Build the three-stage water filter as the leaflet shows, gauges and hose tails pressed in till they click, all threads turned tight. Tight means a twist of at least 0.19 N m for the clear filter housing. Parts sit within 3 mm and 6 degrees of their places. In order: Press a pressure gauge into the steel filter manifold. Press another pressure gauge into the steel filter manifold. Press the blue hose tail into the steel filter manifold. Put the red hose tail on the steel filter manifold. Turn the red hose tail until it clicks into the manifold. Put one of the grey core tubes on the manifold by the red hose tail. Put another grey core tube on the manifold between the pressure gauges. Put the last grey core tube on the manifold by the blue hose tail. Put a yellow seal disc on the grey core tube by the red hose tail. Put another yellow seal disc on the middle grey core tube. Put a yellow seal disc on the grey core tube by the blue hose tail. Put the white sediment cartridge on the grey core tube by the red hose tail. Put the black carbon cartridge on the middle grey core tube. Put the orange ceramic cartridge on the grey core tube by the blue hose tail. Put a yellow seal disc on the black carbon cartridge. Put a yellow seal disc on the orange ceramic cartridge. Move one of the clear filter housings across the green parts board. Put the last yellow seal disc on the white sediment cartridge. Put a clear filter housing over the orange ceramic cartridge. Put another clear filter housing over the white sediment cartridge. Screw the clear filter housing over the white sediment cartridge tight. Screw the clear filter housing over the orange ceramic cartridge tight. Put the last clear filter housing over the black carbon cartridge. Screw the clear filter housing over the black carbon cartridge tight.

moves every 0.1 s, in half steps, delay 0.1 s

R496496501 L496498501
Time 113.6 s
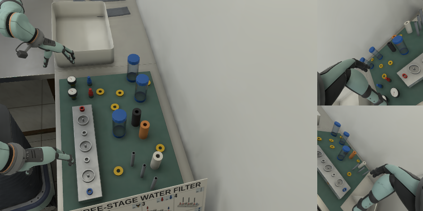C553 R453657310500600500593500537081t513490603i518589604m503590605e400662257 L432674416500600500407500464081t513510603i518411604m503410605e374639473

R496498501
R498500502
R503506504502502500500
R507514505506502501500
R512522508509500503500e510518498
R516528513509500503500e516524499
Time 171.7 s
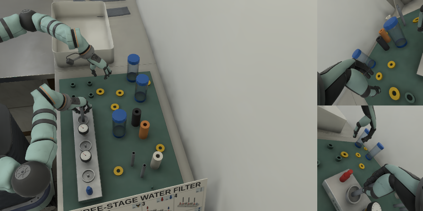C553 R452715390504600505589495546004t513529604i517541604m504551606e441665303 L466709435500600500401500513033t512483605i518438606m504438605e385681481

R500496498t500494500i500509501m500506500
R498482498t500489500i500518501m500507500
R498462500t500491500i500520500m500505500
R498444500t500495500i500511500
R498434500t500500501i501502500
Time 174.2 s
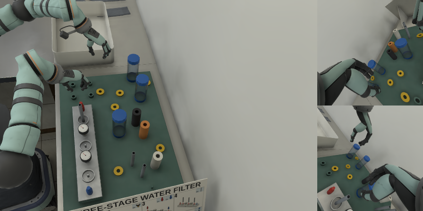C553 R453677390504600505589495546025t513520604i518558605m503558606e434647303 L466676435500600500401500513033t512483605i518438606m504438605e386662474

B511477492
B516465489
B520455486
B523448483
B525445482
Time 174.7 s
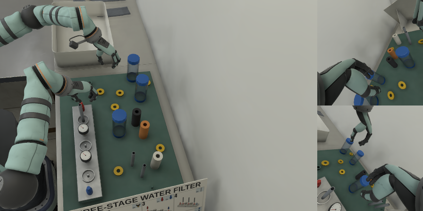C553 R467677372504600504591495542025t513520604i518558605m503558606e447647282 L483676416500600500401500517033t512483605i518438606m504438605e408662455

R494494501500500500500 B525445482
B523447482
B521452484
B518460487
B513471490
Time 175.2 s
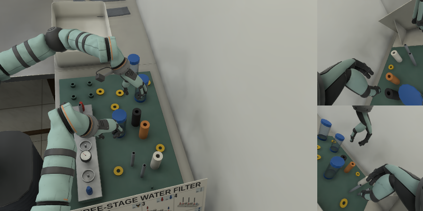C553 R488677342504600505593495536025t513520604i518558605m503558606e460647258 L506676385500600500403500523033t512483605i518438606m504438605e430662433

B508483494
hold
hold
R493496505
hold
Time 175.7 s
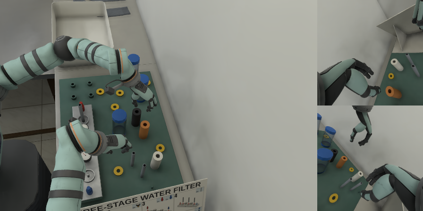C553 R493676333504600504594495534025t513520604i518558605m503558606e464646249 L512676376500600500403500525033t512483605i518438606m504438605e437662425

hold
hold
hold
hold
L494496503
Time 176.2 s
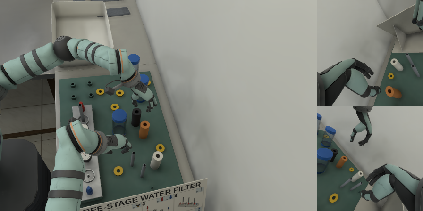C553 R494677332504600504594495534025t513520604i518558605m503558606e464647249 L513676375500600500403500525033t512483605i518438606m504438605e438662424

Le498488498
L498498498e490466500
Re503502504 Le482452499
Le477448498
Le479450494
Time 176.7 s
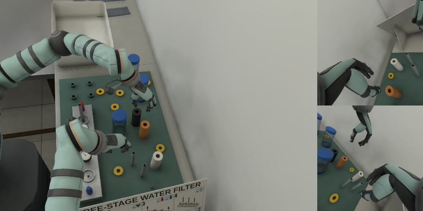C553 R493677333504600504594495534025t513520604i518558605m503558606e464647249 L513676375500600500403500525033t512483605i518438606m504438605e435656425

Le482456489
Le487464486
hold
hold
R498498500
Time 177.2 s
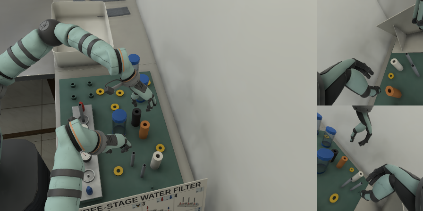C553 R493676333504600504594495534025t513520604i518558605m503558606e464647249 L512676375500600500403500525033t512483605i518438606m504438605e430645423

hold
hold
Re494488501
Re478464500
Re465448500 L496496501
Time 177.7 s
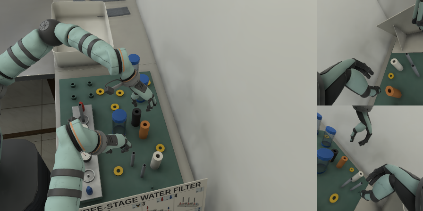C553 R493677333504600504594495535025t513520604i518558605m503558606e463646248 L513676375500600500403500525033t512483605i518438606m504438605e430645423

Re462446504
Re459446509
Re458448513 L498498500
Re456448518
Re455446522
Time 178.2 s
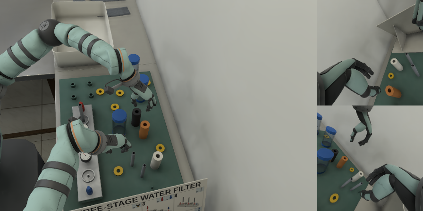C553 R493677333504600504594495534025t513520604i518558605m503558606e452631249 L512676375500600500403500525033t512483605i518438606m504438605e430645423

Re452448528
Re451452535
R498496500e453458536
Re474476525
hold
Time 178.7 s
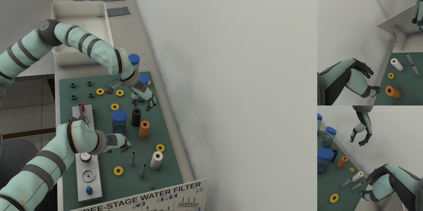C553 R493677333504600504594495535025t513520604i518558605m503558606e438617256 L512676375500600500403500525033t512483605i518438606m504438605e430645423

R498498498
hold
hold
R511488496e517510495 L495500481t500497500i500502500m500501500
R529480491e532524486 L491508461t501493499i500504499m500502499
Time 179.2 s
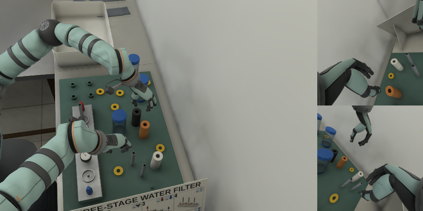C553 R493677333504600504594495534025t513520604i518558605m503558606e437616257 L513676375500600500403500525033t512483605i518438606m504438605e430645423

R552478481e550538481 L490530441500496500500t500497500i500503500m500503500
R570482472498500502500e561552479 L490554429500492500500t500497500i500502500m500501500
R583486464496500503500e560556484 L489568425500488500500t500494499i499504500m500502500
R586490459496500503500e550548494 L489576425500486500500t500499500i500501500m500501500
R580494458e536534500 L488570431500490500500t500501500
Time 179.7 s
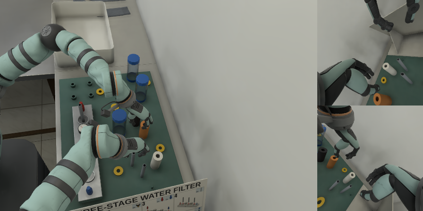C553 R509672327502600502594497535025t513520604i518558605m503558606e449626252 L511688360500600500402500519025t513478604i518442605m504440605e434645416

R570500458498500500500 L486564442i500499500
R553506465496500501500 L489552459
R534510476 L494538477
R516506489 L494520491
R504500497 L496504501
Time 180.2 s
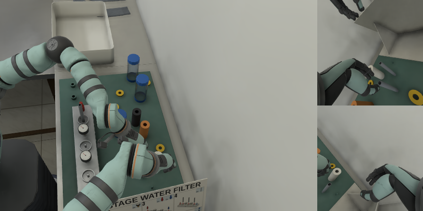C553 R527673317500600500594500535025t513520604i518558605m503558606e456633252 L509704345500600500401500515025t513479604i518442605m504441605e439648407

R496496501
hold
hold
hold
L498518498
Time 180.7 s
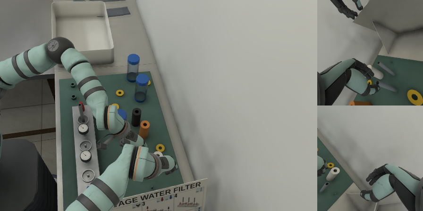C553 R528674316500600500594500535025t513520604i518558605m503558606e456634252 L509705345500600500401500515025t513479604i518442605m504441605e440649407

L496542499500498498500
L496558501
L496564501t500497500i500502500m500503500
L496556501t500495500i500505500m500505500e511524494
L498540502e509520494
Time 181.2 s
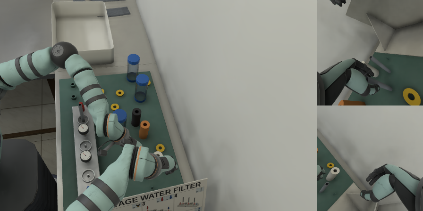C553 R528674316500600500594500535025t513520604i518558605m503558606e456634252 L509718345500600500401500514024t513479604i518442605m504442605e442654406

L498518500t500496500i500505500m500505500
Lt500496500i500505500m500505500
Lt500496500i500505500m500505500
L496496503t500496500i500505500m500505500
Lt500496500i500505500m500505500
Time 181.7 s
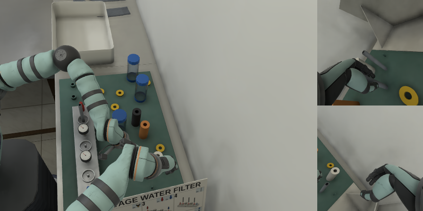C553 R528674316500600500594500535025t513520604i518558605m503558606e456634252 L509724345500600500401500514010t513472605i518450605m504450605e443656406

Lt500501500i500506500m500500499
L498494500t500496499i500502499m500501499
L498490500t500491497i500504498m500502498
L496474501t501487496i500504497m500504499
R496498503 L493458505500502500500t501490497i500504498m500503499
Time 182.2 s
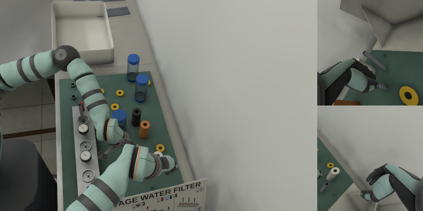C553 R528674316500600500594500535025t513520604i518558605m503558606e456634252 L509722345500600500401500514007t513471605i518453605m503451605e443655406

R490504514 L472452517500510500500m500504498
R485516529 L448454531500520500500m500505498
R480538540 L432456542500526500500i499505498
R477562544 L426458543500532500500t500490497i499506498
R477576544e517508528 L427462535500534502500t500489496m501505498
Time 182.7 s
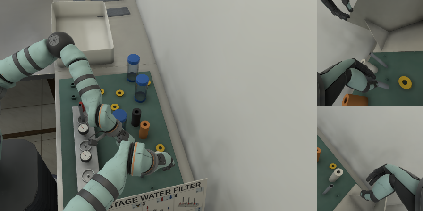C553 R526679321500600500594500535025t513520604i518558605m503558606e457634254 L499712350501600500404501527006t513470604i518453605m503451605e436649417

R479582542e520508535 L426464529500534502500t500488496i499507498
R478576540 L425464525500534502500
R480564536 L424466521500534502500
R484550527 L419470514500534502500i500505498m500506497
R489534518 L414474509498534502500
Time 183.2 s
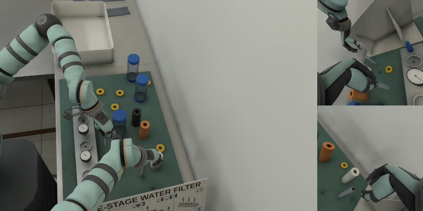C553 R520702333500600500594500535025t513520604i518558605m503558606e462637263 L477702359501600500419501558004t513470604i517455605m503451606e420647437

R493516507 L417488502500530502500
R496502501 L426502496500524502500
L452516494500516502500
L479524495
R500498498 L493518497500502502500t500491497i499502499
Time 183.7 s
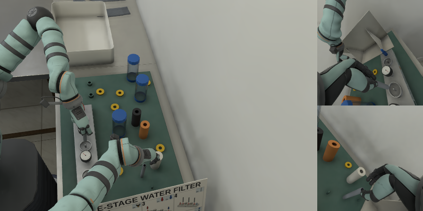C553 R519705335500600500594500535025t513520604i518558605m503558606e463637264 L461701359501600500433501574003t514469604i518456604m503450605e414648443

Lt499493498i499501500m501506498
hold
Li500502499
hold
hold
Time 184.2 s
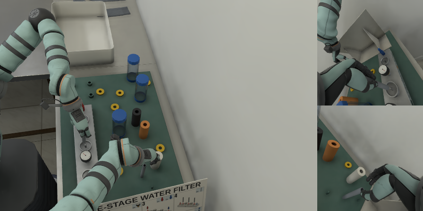C553 R519705335500600500594500535025t513520604i518558605m503558606e463637264 L460704359500600500433500575005t513470604i517455605m503450606e415649443

hold
hold
hold
L497498496
hold
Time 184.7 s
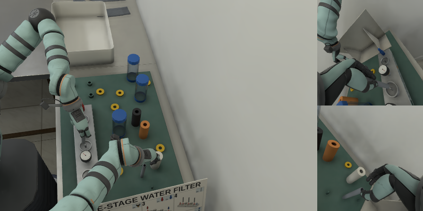C553 R519706335500600500594500535025t513520604i518558605m503558606e463637264 L460704359500600500433500575005t513470604i518455604m503450606e415649443

L500496498
hold
hold
R498518498 L495508497505500493500
R495540497 L495520497510500488500e509494490
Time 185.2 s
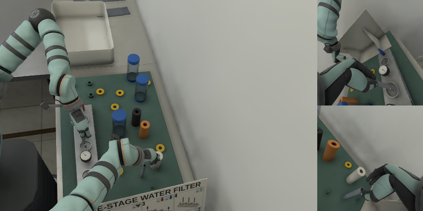C553 R519705335500600500594500535025t513520604i518558605m503558606e463637264 L460704358500600500433500575005t513470604i518455604m503450606e415649443

R497558496 L497524496
R497566496t500502500i500498500m500496499e517522517 L497522496504500497500
R498556498t500504500i500496500m500494499e517522515 L498518500
R498538500m500494500e514520512 L496514501
R496518499t500504500i500496500m500495500 L496506501
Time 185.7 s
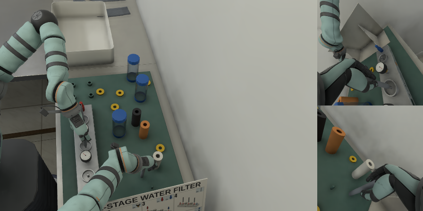C553 R519721335500600500594500535021t513522604i518557605m503555605e467642266 L460710358506600505433500575005t513470604i518455604m503450606e418649441

R496504499t500504500i500496500m500496500 Li500501500m500507497
Ri500496500m500495500 L498498498
Rt500504500i500496500m500495500
Rt499504500i500496500m500495500
Rt499499500i500496500m500495500
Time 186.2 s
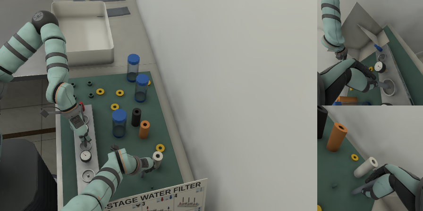C553 R519723335500600500594500535009t513527604i518550605m503548605e468643267 L460711358506600505433500575005t513470604i518455605m503451606e418650441

Ri500495500m501500500
Rt500504499i499499499m500499499 L498508498
R498494498t501511497i499498498m500498498 L498520498t499495498m501505497
R498474498t502515496i499497498m500496498 L498518500t500498499i500501500m500502499
R492454501t501510497m500497499 L498508500t500501500i500499500m500499500
